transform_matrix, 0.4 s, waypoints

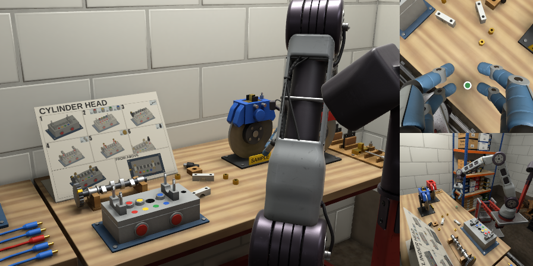R 194 -532 142, 46 -19 -87, -37 -93 1, 35, tips 18 -26 146, 18 25 147, -18 25 146, -18 -25 147. Base. Camera 550 650 591, -11 -95 -30, -99 12 -1
matrix: 0.806 -0.375 0.458 0.194 -0.323 -0.927 -0.190 -0.532 0.496 0.005 -0.868 0.142; gripper: 0.035; thumb: 0.018 -0.026 0.146; index: 0.018 0.025 0.147; middle: -0.018 0.025 0.146; ring: -0.018 -0.025 0.147
base: 0.000 0.000 0.000

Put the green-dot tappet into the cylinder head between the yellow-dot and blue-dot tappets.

matrix: 0.786 -0.427 0.447 0.187 -0.367 -0.904 -0.218 -0.532 0.497 0.007 -0.868 0.045; ring: -0.018 -0.026 0.147
